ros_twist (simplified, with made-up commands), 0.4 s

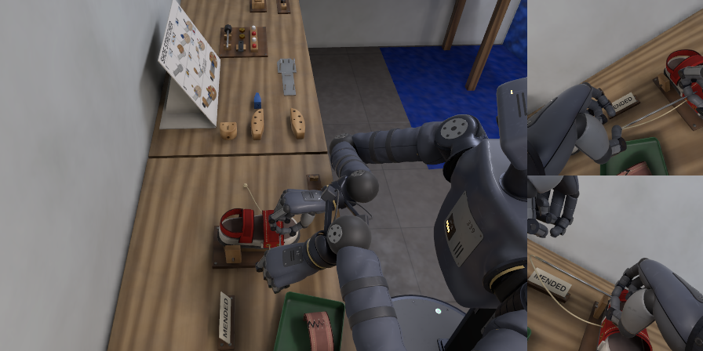R 510 -40 146, 55 22 -80, 82 4 57, 0, tips 18 38 106, 19 51 108, 7 45 62, -10 43 56, -22 42 51. L 499 93 184, 0 -17 -99, -100 -5 0, 8, tips 17 -31 106, 18 -63 107, 6 -43 74, -10 -40 66, -22 -39 59. Base. Camera 525 586 986, 2 -69 -72, -100 -2 0

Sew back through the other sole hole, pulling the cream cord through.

right_twist: {linear: {x: 0.000, y: 0.000, z: 0.000}, angular: {x: 0.00, y: 0.00, z: 0.00}}
right_gripper: {position: 0.000}
right_thumb: {thumb_x: 0.000, thumb_y: 0.000, thumb_z: 0.000}
right_index: {index_x: 0.000, index_y: 0.000, index_z: 0.000}
right_middle: {middle_x: 0.000, middle_y: 0.000, middle_z: 0.000}
right_ring: {ring_x: 0.000, ring_y: 0.000, ring_z: 0.000}
right_little: {little_x: 0.000, little_y: 0.000, little_z: 0.000}
left_twist: {linear: {x: 0.006, y: -0.016, z: -0.081}, angular: {x: -0.02, y: -0.02, z: -0.02}}
left_gripper: {position: 0.008}
left_thumb: {thumb_x: 0.000, thumb_y: 0.000, thumb_z: 0.000}
left_index: {index_x: 0.000, index_y: 0.000, index_z: 0.000}
left_middle: {middle_x: 0.000, middle_y: 0.000, middle_z: 0.000}
left_ring: {ring_x: 0.000, ring_y: 0.000, ring_z: 0.000}
left_little: {little_x: 0.000, little_y: 0.000, little_z: 0.000}
cmd_vel: {linear: {x: 0.000, y: 0.000}, angular: {z: 0.000}}
